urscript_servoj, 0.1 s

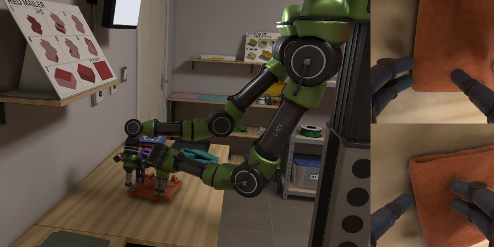R joints -9 34 55 25 -84 109, 649 -120 52, -11 -24 -96, -17 -95 26, 41, tips 0 -30 145, 12 28 146, -12 28 146. L joints -24 15 79 52 -71 100, 533 -102 51, 10 -27 -96, -8 -96 27, 41, tips 0 29 146, 12 -29 146, -12 -28 147. Torso joints 655. Base. Camera 266 1129 678, 14 -95 -27, -99 -16 4
servoj([-0.1510, 0.6016, 0.9582, 0.4315, -1.4673, 1.9082]) # right
rq_move(172) # right
set_thumb([0.000, -0.030, 0.145]) # right
set_index([0.012, 0.028, 0.146]) # right
set_middle([-0.012, 0.028, 0.146]) # right
servoj([-0.4193, 0.2542, 1.3800, 0.9073, -1.2391, 1.7454]) # left
rq_move(173) # left
set_thumb([0.000, 0.029, 0.146]) # left
set_index([0.012, -0.029, 0.146]) # left
set_middle([-0.012, -0.028, 0.147]) # left
set_torso([0.655])
set_base([0.000, 0.000, 0.0000])

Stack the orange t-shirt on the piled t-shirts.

servoj([-0.1487, 0.6064, 0.9266, 0.4331, -1.4440, 1.8950]) # right
set_thumb([0.000, -0.029, 0.145]) # right
set_middle([-0.012, 0.029, 0.146]) # right
servoj([-0.4172, 0.2622, 1.3461, 0.9197, -1.2351, 1.7242]) # left
set_base([0.000, 0.000, 0.0003])
